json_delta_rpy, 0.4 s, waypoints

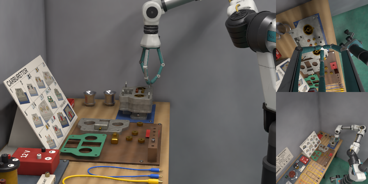R 141 -629 147, 0 1 -100, -16 99 0, 6, tips 0 -9 199, 9 5 199, -9 5 199. Base. Camera 1109 967 644, -48 -83 -28, -87 49 2

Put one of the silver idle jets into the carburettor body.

{"arm": {"position": {"x": -13.3, "y": -25.6, "z": -16.0}, "rotation": {"roll": -0.4, "pitch": 0.1, "yaw": 0.0}, "grip": 0.00, "thumb": {"thumb_x": 0.0, "thumb_y": 12.1, "thumb_z": -4.1}, "index": {"index_x": -15.9, "index_y": -8.9, "index_z": -6.9}, "middle": {"middle_x": 15.9, "middle_y": -9.8, "middle_z": -6.9}}, "base": {"forward": 0.1, "left": 0.0, "turn_left": 0.0}}
